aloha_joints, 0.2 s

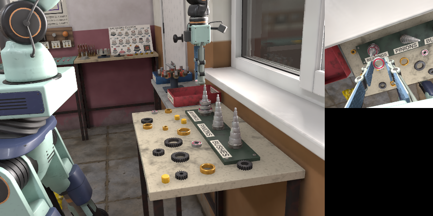R joints -32 42 -3 88 3 51 22, 513 271 965, -1 0 -100, 10 -100 0, 35. Torso joints 420. Base. Camera 386 -831 1206, -1 95 -30, 100 -1 -6
[-0.550, 0.726, -0.058, 1.535, 0.051, 0.892, 0.377, 0.25, 0.420, 0.000, 0.000, 0.000]

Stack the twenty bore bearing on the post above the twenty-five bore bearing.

[-0.552, 0.782, -0.041, 1.427, 0.038, 0.933, 0.341, 0.17, 0.420, 0.000, 0.000, 0.000]
